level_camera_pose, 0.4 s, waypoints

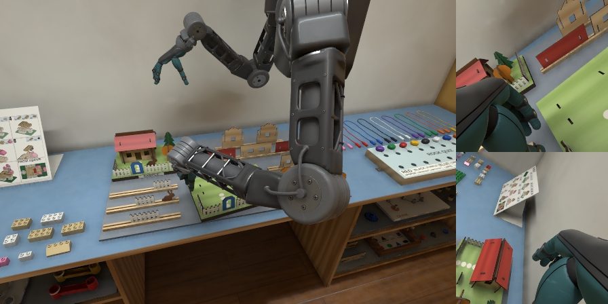R -220 349 991, 0 100 0, -100 0 9, 96, tips 15 -12 123, 21 106 124, 4 106 125, -13 107 122. L -125 587 663, 0 100 0, 27 0 -96, 20, tips 15 -29 124, 23 -64 125, 6 -64 125, -10 -40 67. Base. Camera 705, 0 57 82, 100 0 0
R445587498500600500400500509096t500500500i500500500m500500500r500500500 L469647416500600500527500404020t500500500i500500500m500500500r500500500 B500500500

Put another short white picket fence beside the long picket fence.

L430653416500600499524499403020i500501500m500500499
